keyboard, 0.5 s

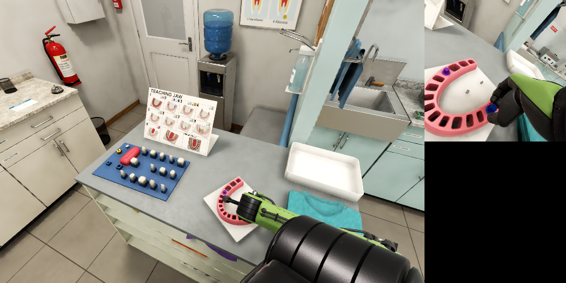R 159 716 384, 0 100 -1, 59 1 80, 24, tips 15 28 124, 24 66 125, 7 67 125, -10 41 60. Base. Head -42 42. Camera 781, 0 67 74, 100 0 0

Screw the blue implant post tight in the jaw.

> i1 q54 x1 index 0 -1 0 ring 0 0 3
